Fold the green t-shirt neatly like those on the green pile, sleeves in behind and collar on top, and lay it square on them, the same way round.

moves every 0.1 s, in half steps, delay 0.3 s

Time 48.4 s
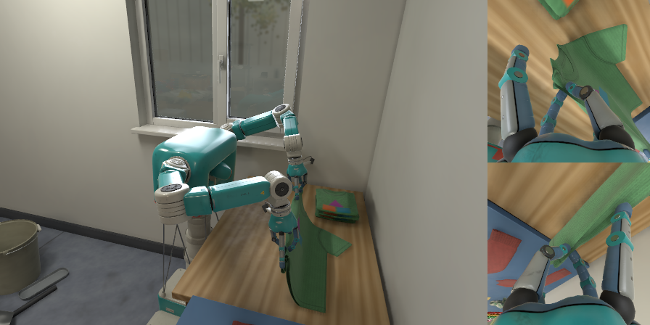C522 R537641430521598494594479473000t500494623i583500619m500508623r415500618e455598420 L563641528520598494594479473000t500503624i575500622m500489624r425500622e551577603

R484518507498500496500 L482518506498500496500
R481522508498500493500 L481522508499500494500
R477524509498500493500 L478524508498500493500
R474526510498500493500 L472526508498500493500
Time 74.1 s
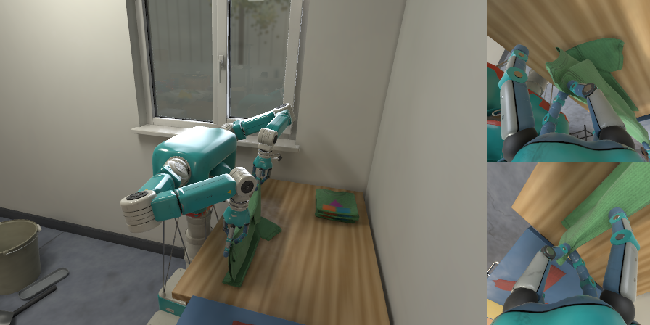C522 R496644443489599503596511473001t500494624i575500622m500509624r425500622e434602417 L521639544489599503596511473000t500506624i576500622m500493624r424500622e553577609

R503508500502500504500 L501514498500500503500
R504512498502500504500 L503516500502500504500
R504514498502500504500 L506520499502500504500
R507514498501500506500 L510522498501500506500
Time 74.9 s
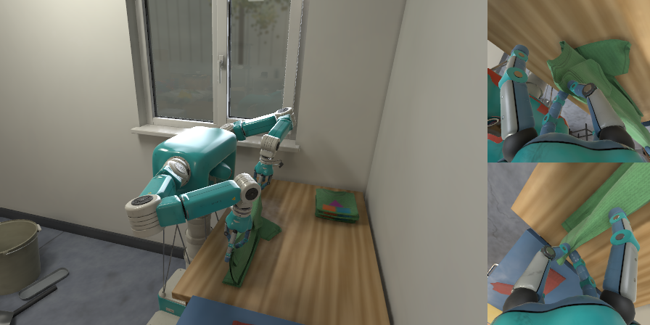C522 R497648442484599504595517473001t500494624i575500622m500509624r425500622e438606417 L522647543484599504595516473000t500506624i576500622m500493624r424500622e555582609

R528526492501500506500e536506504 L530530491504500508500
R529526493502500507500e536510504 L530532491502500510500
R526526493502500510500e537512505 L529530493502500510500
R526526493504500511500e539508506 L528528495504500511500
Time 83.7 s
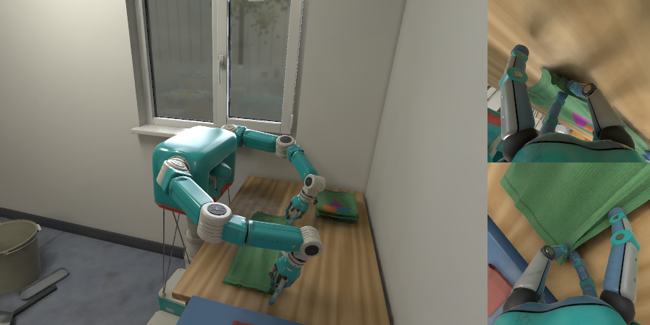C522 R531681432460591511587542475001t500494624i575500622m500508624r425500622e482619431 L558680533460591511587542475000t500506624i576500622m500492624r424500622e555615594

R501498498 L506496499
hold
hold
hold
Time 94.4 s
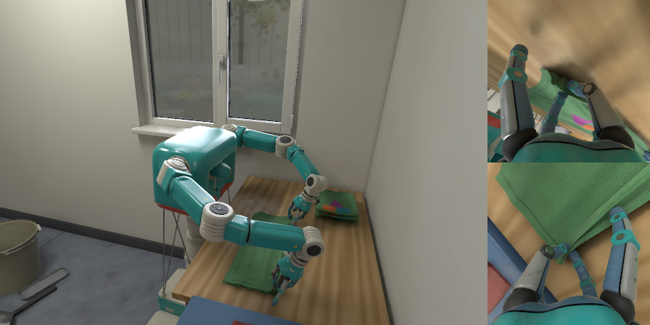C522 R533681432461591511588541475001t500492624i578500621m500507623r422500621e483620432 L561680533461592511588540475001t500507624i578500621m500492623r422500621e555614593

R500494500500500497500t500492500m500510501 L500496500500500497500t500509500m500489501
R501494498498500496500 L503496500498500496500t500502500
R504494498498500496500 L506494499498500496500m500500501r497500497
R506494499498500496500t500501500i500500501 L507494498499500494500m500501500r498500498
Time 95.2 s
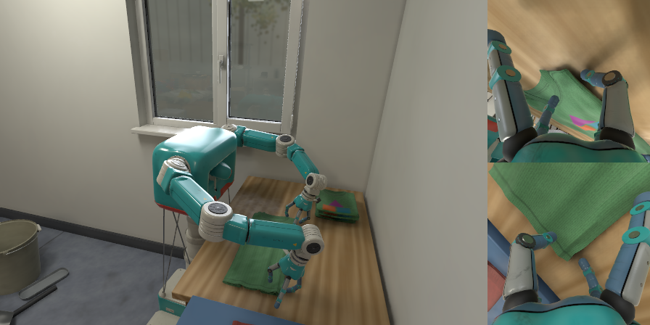C522 R535680431466593510590536475051t500468623i596500608m500532623r404500609e482619432 L563680532466593510590536475051t500532623i596500609m500468623r407500611e555613593

R506492499498500493500i501500499 L507490498498500493500
R504490498499500492500 L504490498498500490500
R500484500498500490500 L502486501498500490500r498500498
R496480502498498490500 L497480500498500493500
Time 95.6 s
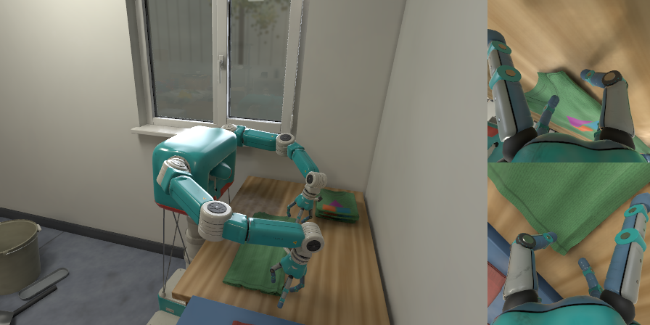C522 R538679431470595508592531474050t500468623i595500610m500532623r404500609e482618431 L565679531470595508592531474050t500532623i596500609m500468623r407500612e555612593

R497476503498496490500 L498472499498502493500r496500496
R497470503498496490500 L500466500498502490500
R496464502498494490500 L498462499498502490500
R496464502499492492500 L497460500496502492500
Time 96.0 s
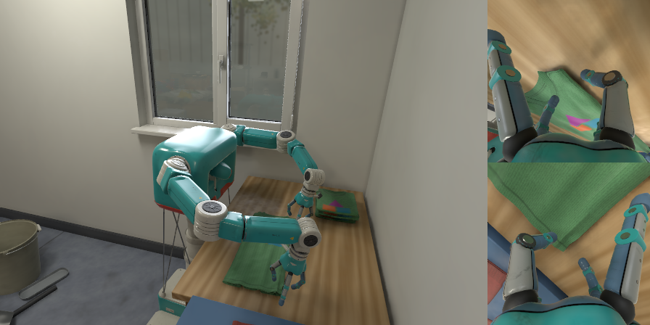C522 R538675431478597506594523475050t500468623i595500610m500532623r404500609e478616428 L566675531477597507593523473050t500532623i596500609m500468623r409500613e556607595

R496466502499492492500 L498462499496504492500
R496470505501492493500 L498470499496504492500
R495476506502490494500e489482494 L498476499497504495500
R492480509501488496500 L498480499497504495500
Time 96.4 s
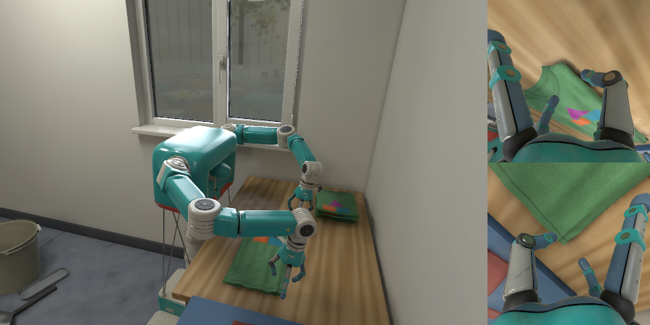C522 R538669431484599504596517479050t500468623i595500610m500532623r404500609e475613427 L566668531484599505594517471050t500532623i596500609m500468623r408500612e557602597

R487482515501484496500 L498482496497508495500
R481484523501480496500 L498484493497510495500
R474484528501478496500 L499486492498512496500
R472484534501476496500 L498486490498514496500
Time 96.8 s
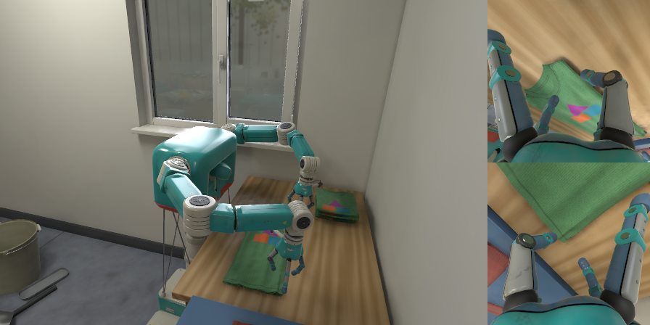C522 R537665433488599504598513488050t500468623i595500610m500532623r404500609e472609425 L566663530489599503594512467050t500532623i596500609m500468623r408500612e557599599

R467486540503472497500 L499486489497516495500
R463486545503470497500 L497486487497518495500
R462486546501468496500 L497486487497520495500
R461486548501468496500 L496488486498520496500
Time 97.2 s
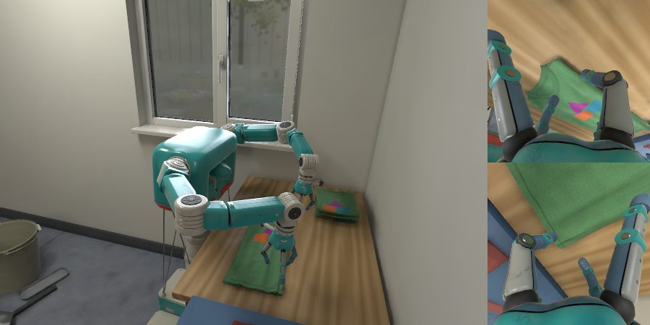C522 R532662439491600502599509506050t500468623i595500610m500532623r404500609e466608423 L566661528492600502590508458050t500532623i596500609m500468623r408500612e556597598

R460488552501466496500 L497490485498520496500
R460490552501466496500 L497490485498522496500
R461490553501466496500 L497490485498522496500
R462490552501466496500 L497490485498520496500
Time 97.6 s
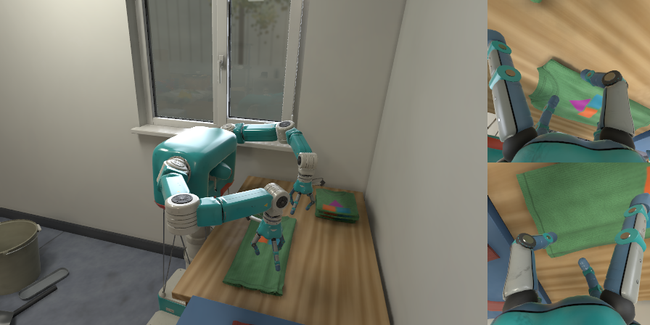C522 R523659450494600501595506530050t500468623i595500610m500532623r404500609e461606421 L566659525496600501583504445050t500532623i596500609m500468623r408500612e555596596

R466492550501466496500 L497492485500520497500
R469494547501466496500 L497494485500520497500
R474494544501468496500 L497494485498518499500
R478496542500470497500 L497494487498518499500
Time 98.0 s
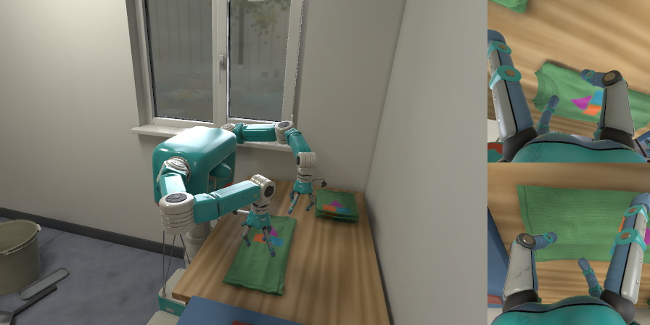C522 R514658463498600500582502557050t500468623i595500610m500532623r404500609e457604420 L566657521499600500572501430050t500532623i596500609m500468623r408500612e553596592

R483496540500470497500e513498503 L497496487501518498500
R484496538500470497500e512498502 L497498485501518498500
R485498537501470498500e518498507 L497500485500518500500
R487500541500468500500e525502508 L496502486500518500500
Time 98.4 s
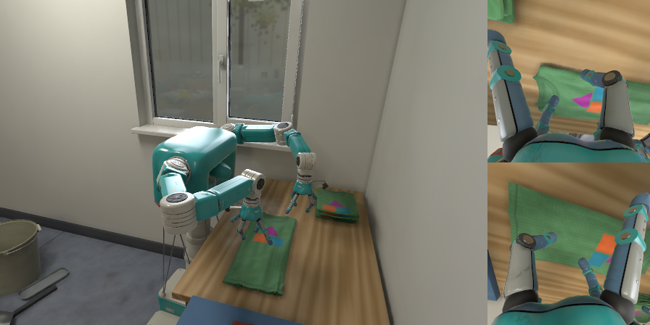C522 R510657471500600499568500573050t500468623i595500610m500532623r404500609e458605420 L565657518500600500562500422050t500532623i596500609m500468623r408500612e552596590

R490496541500468500500e529508509 L498496483500518500500
R488496542500468500500e531506513 L495496481500520500500
R490500541500468500500e534504512 L494500482500520500500
R492500540500466500500e536508516 L496502483500518500500
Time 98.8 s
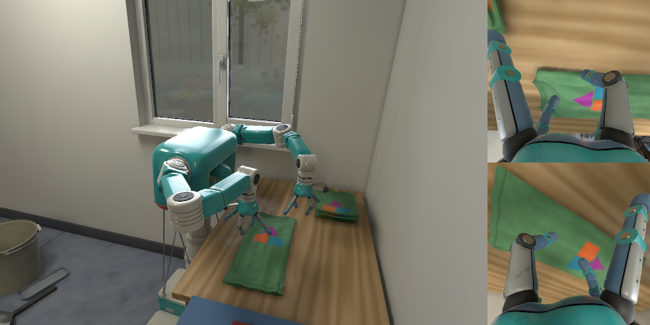C522 R507657480501600500549500587050t500468623i595500610m500532623r404500609e463604421 L565657515500600500551500414050t500532623i596500609m500468623r408500612e551598586

R492498540500468500500 L497500485498518499500
R492498540500470500500 L494500485498518499500
R497498539500472500500 L496500486500516500500
R499498536499474502500 L496500486500514500500
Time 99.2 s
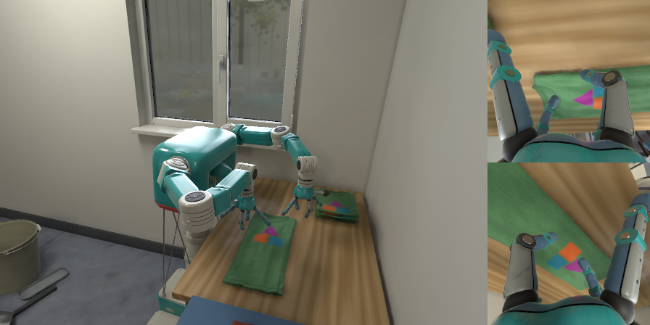C522 R506658489501600500525500597050t500468623i595500610m500532623r404500609e470606424 L565658511500600500538500407050t500532623i596500609m500468623r408500612e548599581

R502498533499476502500 L496498486500512500500
R503498531502478501500 L496498489500510500500
R505498528502482501500 L495498493500506500500
R508500525500486500500 L497498495
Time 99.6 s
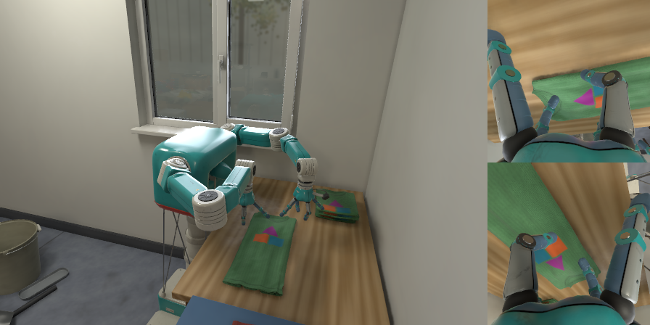C522 R505658497500600499504501600050t500468623i595500610m500532623r404500609e478607429 L564658507500600500526500404050t500532623i596500609m500468623r408500612e546600578

R511498522500488500500 L497498497498502499500
R512498517500490500500 L497498497
R513498516498492499500
R517498514498492499500 L496496499
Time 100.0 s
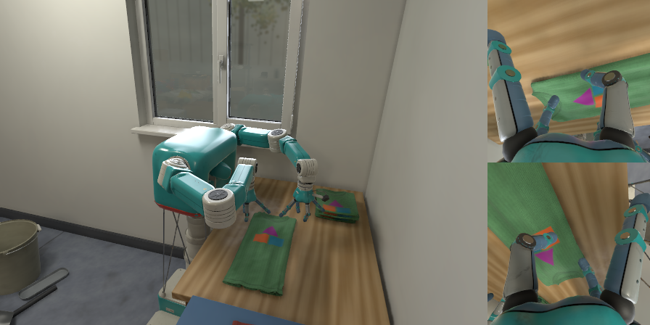C522 R507658503500600500490500599050t500468623i595500610m500532623r404500609e486608434 L563658506500600500522500402050t500532623i596500609m500468623r408500612e544601576

R520498511501492498500
R521498509501492498500 L497498497
R522498508500494500500 L497498497
R525498508500496500500
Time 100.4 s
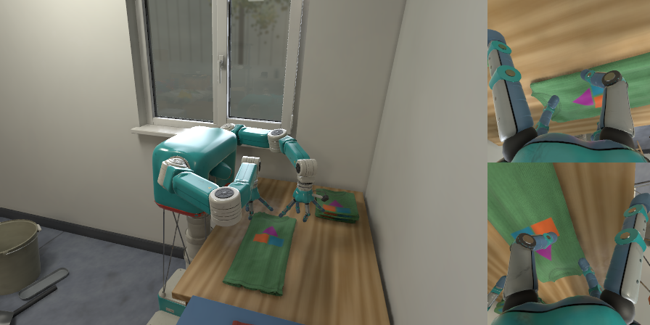C522 R511658506500600499484501599050t500468623i595500610m500532623r404500609e489609437 L563658505500600499522499402050t500532623i596500609m500468623r408500612e544601575

R527498504500496500500
R527498502500496500500 L497496500
R530498499
R530498499
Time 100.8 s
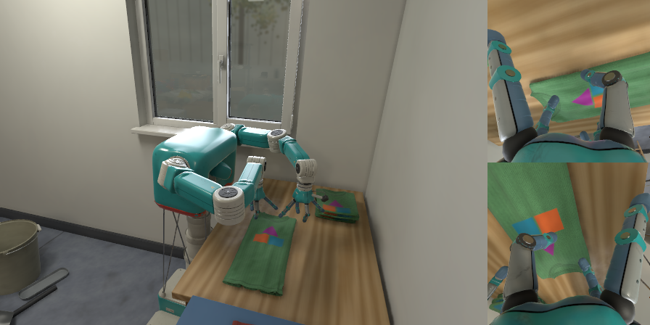C522 R516658508500600500480500598050t500468623i595500610m500532623r404500609e492609439 L563658505500600499522499402050t500532623i596500609m500468623r408500612e543601575

R518498500
hold
hold
R499496502
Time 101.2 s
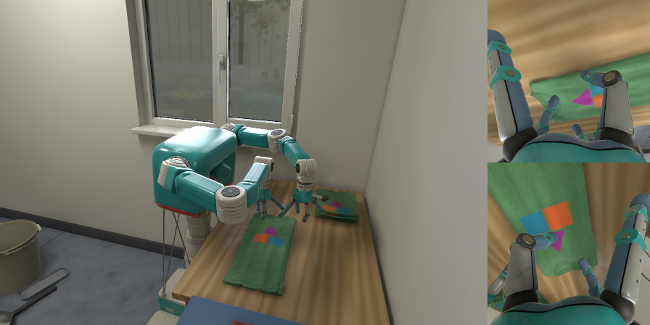C522 R523659507500600500479500598050t500468623i595500610m500532623r404500609e494610441 L563658505500600499522499402050t500532623i596500609m500468623r408500612e543601575

B500500499
B499500490
B498500472
R496496499 B497500455
L494496498 B496498447
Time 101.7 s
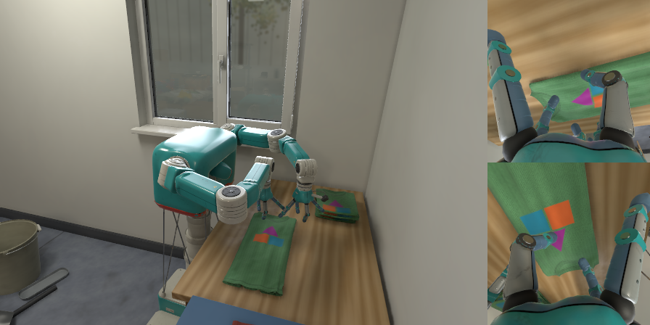C522 R523658507500600500479500598050t500468623i595500610m500532623r404500609e494610442 L563658505500600499522499402050t500532623i596500609m500468623r408500612e543601575

R498498499 B496496446
B496494450
L500498500 B497492465
B499491482
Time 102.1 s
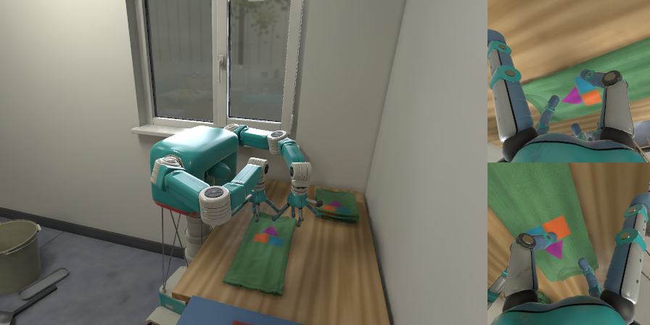C522 R514658500500600500492500600050t500468623i595500610m500532623r404500609e474610438 L553658492500600499509499400050t500532623i596500609m500468623r408500612e543601563

L500498503
R500498503500498500500
L499496504
hold
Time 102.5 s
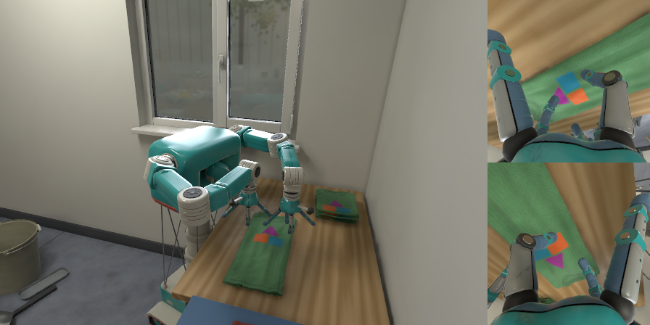C522 R508658496500600500500500600050t500468623i595500610m500532623r404500609e465610438 L546658485500600500501500400050t500532623i596500609m500468623r408500612e542601558

hold
hold
hold
hold
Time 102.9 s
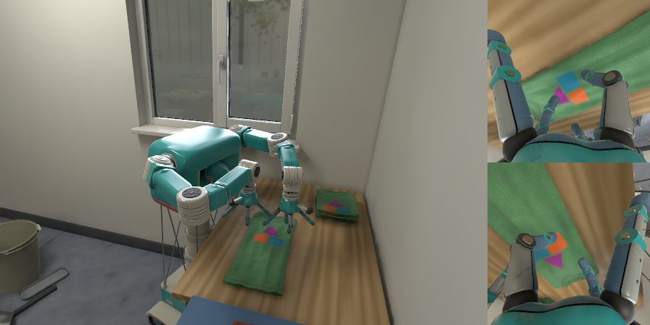C522 R508658496500600500499500600050t500468623i595500610m500532623r404500609e465610438 L546658486500600499500499400050t500532623i596500609m500468623r408500612e542601558

hold
B500500500
Le502512501
Le504524501
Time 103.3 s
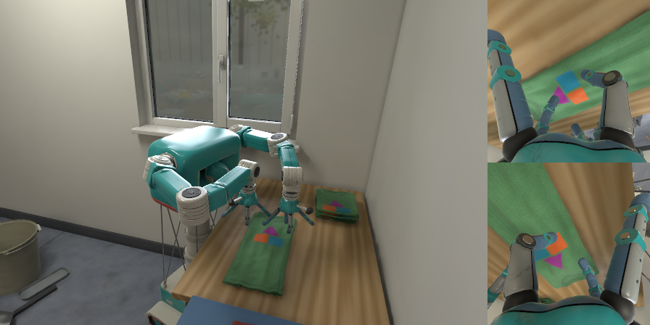C522 R508658496500600500499500600050t500468623i595500610m500532623r404500609e465610438 L546658485500600499500499400050t500532623i596500609m500468623r408500612e542601558

L500500500e505524504
Le503524503
R499498502 L497500503
R497504500 L496504502
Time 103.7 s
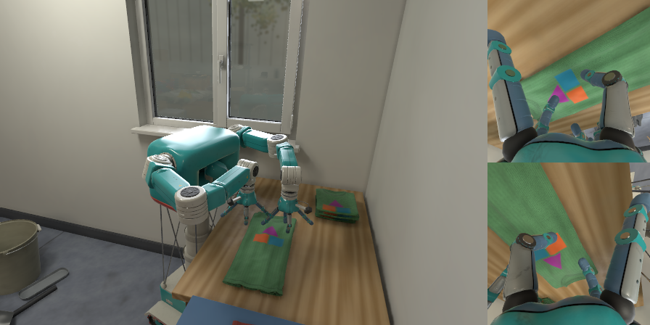C522 R507658496500600500500500600050t500468623i595500610m500532623r404500609e464610439 L545658486500600499500499400050t500532623i596500609m500468623r408500612e542603558

R498514499 L498512499
R498518496 L498518499
R498520496 L498520499
R498522496 L497522497
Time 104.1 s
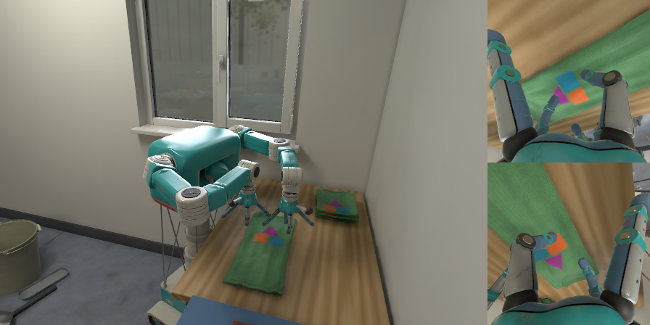C522 R508659496500600500500500600050t500468623i595500610m500532623r404500609e464610438 L546659485500600499500499400050t500532623i596500609m500468623r408500612e543607558

R499526494 L497526495
R498530493 L498530496
R497534495 L497534497
R498534493 L497534497
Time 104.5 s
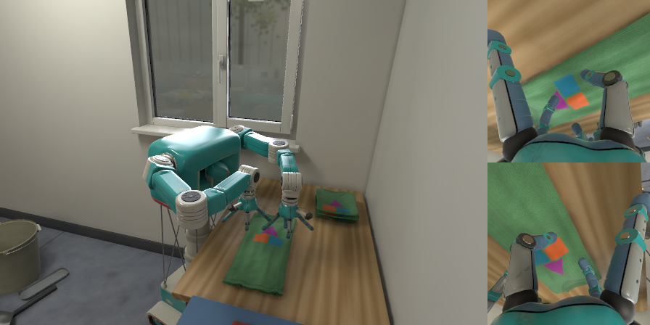C522 R508664495500600500500500600050t500468623i595500610m500532623r404500609e464613438 L546664485500600499500499400050t500532623i596500609m500468623r408500612e542609558

R498534496 L497532497501500498500
R500530497 L497530497
R498526499 L497526497500500500500
R499522502 L497522497
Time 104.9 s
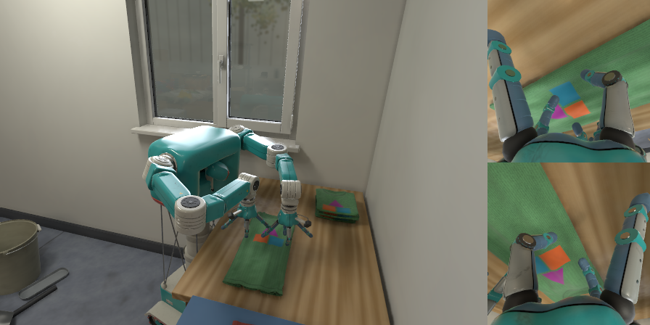C522 R508672493500600500499500600050t500468623i595500610m500532623r404500609e462618437 L545672484500600499500499400050t500532623i596500609m500468623r408500612e541614556

R497520500 L497520497
R497518500 L498516499
R499514502 L497512500
R499508502 L497508500
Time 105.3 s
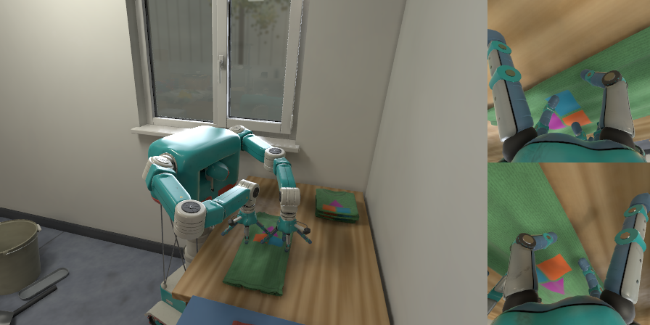C522 R508679493500600500499500600050t500468623i595500610m500532623r404500609e462622437 L545679483500600500500500400050t500532623i596500609m500468623r408500612e538617555

R499506502 L500506500
R497504500 L500504500e496516502
R499502502 L499502502
R500502500
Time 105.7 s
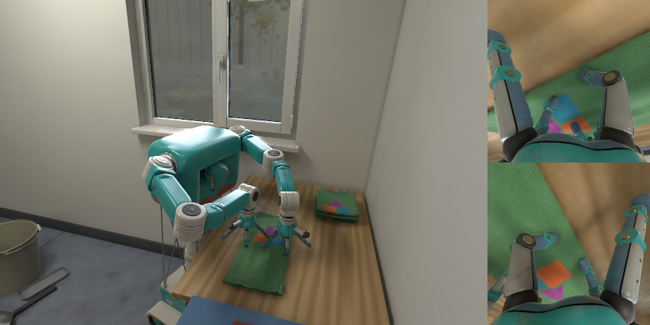C522 R508683493500600500499500600050t500468623i595500610m500532623r404500609e462624438 L545682483500600500500500400050t500532623i596500609m500468623r408500612e536620554

Lt500499501
hold
Rm500501501
Rt500500501
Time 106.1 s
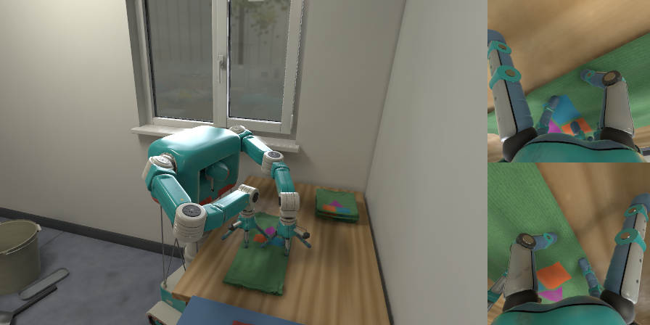C522 R508684493500600500499500600049t500468623i595500610m500531623r404500609e462624438 L545683483500600500500500400050t500532623i596500609m500469623r408500612e536621554

hold
hold
R499502502 Lm500499500
R499504502 Lt500500499
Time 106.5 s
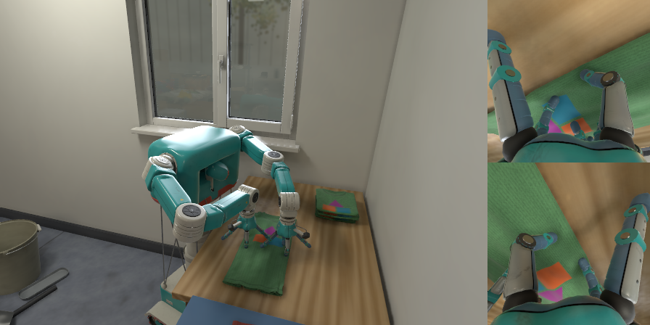C522 R508683493500600500499500600049t500469623i595500610m500532623r404500609e462624438 L545683482500600500500500400050t500532624i596500609m500468623r408500612e536621554

Rt500499500m500501500
R498506499
hold
hold
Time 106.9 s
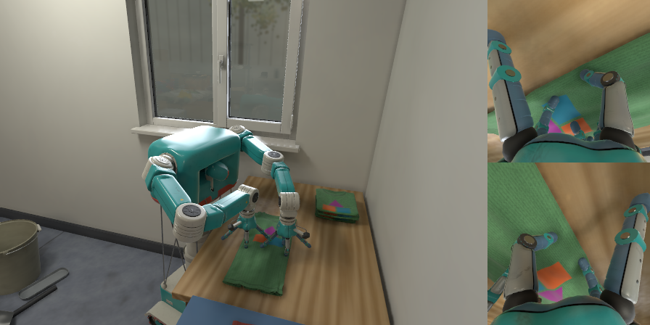C522 R508684493500600500499500600049t500469624i595500610m500531623r404500609e462624438 L545683482500600500500500400050t500532624i596500609m500468623r408500612e536621554

hold
R499504502t500505500m500496500 Lt500496500m500504500
hold
Rm500496500
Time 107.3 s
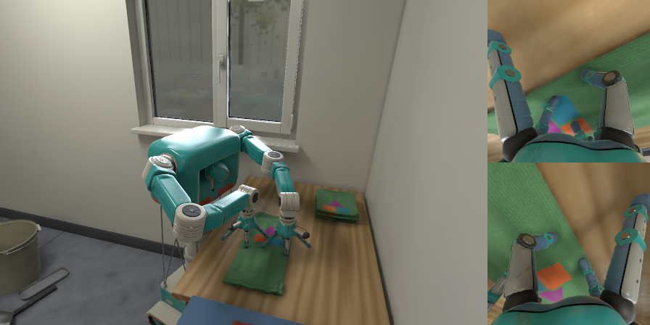C522 R508684493500600500499500600050t500469623i595500610m500532623r404500609e462624438 L545683483500600500500500400050t500532623i596500609m500468623r408500612e536621554

Rt500505500m500496500 Lt500496500m500504500
Rt500505500m500496500 Lt500496500m500504500
Lt500496500m500504500
Rt500505500m500496500 Lt500496500m500504500
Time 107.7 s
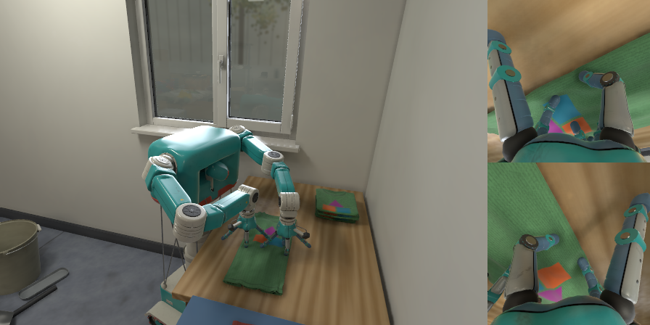C522 R508684493500600500499500600043t500472623i595500610m500529623r404500609e462624438 L545683483500600500500500400045t500529623i596500609m500471623r408500612e536621554

Rt500504500 Lt500496500m500504500
Rt500504500m500496500 Lt500496500m500504500
Rt500504500 Lt500496500m500504500
Rt500504501m500497501 Lt500496500m500504500
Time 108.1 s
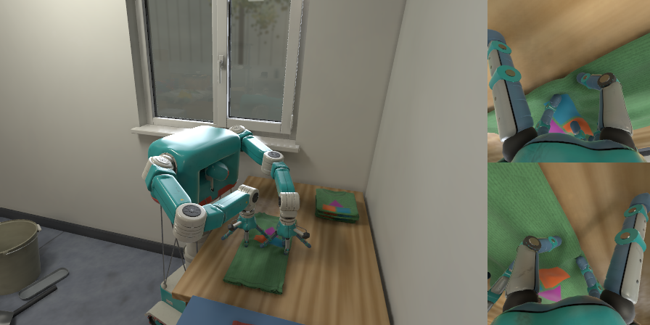C522 R508684493500600500499500600036t500477623i595500610m500526623r404500609e462624438 L545683483500600500500500400037t500525623i596500609m500474623r408500612e536621554

Rt500504501m500497501 Lt500496500m500504500
Rt500504500m500496500 Lt500496500m500504500
Rt500505500m500495500 Lt500496500m500504500
Rt500505500m500495500 Lt500496500m500504500
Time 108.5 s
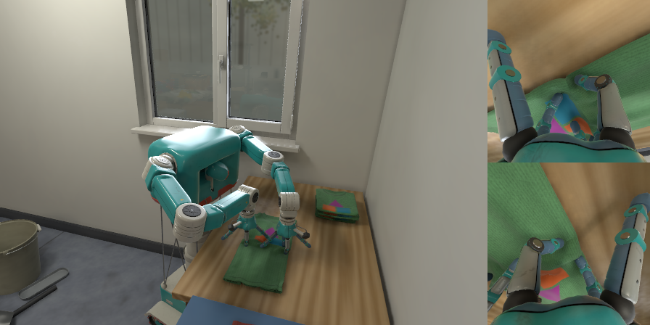C522 R508684493500600500499500600028t500482623i595500610m500523623r404500609e462624438 L545683483500600500500500400029t500520623i596500609m500477623r408500612e536621554

Rt500505500 Lt500496500m500505500
Rt500505500m500495500 Lt500496500
Rt500505500m500495500 Lt500496500m500505500
Rt500505500m500495500 Lt500496500m500505500
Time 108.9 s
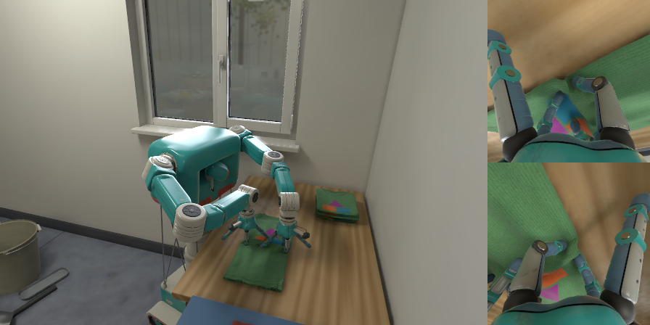C522 R508684493500600500499500600017t500487623i595500610m500518623r404500609e462624438 L545683483500600500501500400021t500515623i596500609m500481623r408500612e536621554

Rt500505500m500495500 Lt500496500m500505500
Rt500499500m500494500 Lt500495500m500506500
Rt500504498m500493497 Lt500495500m500506499
Rt500514492i499500501m500480489r503500502 Lt500495500m500507499
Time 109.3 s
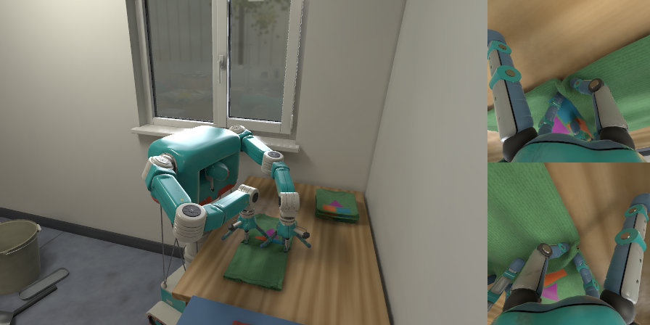C522 R508684493500600500499500600009t500492623i595500610m500515624r404500609e462624438 L545683483500600500500500400013t500511623i596500609m500485624r408500612e536621554

Rt500522485i497500503m500471479r505500504 Lt500494499m500502499
Rt500523483i494500505m500469476r505500504 Lt500494497m500509496
Ri493500505r505500504 Lt500485491i498500502m500523487r498500499
Ri494500505r505500504 Lt500479484i495500504m500533476r501500501
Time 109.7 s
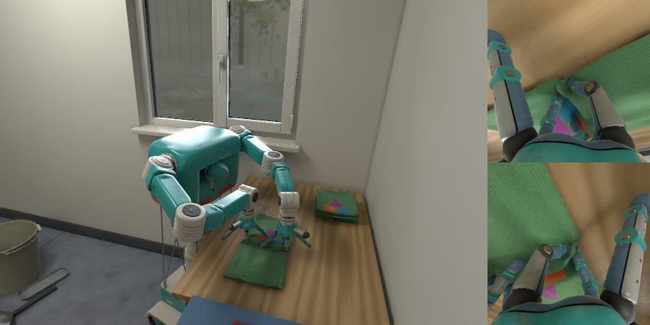C522 R508684493500600500499500600004t500494623i595500610m500512623r405500609e462625438 L545682483500600500500500400008t500508624i596500609m500487624r408500612e536621554

Ri495500503r506500504 Lt500477482i493500505m500535473r504500503
Ri495500503r506500504 Li494500505r506500504
Ri495500503r506500504 Lt500478483i495500504m500533474r506500504
Ri495500503r506500503 Li494500504r506500504
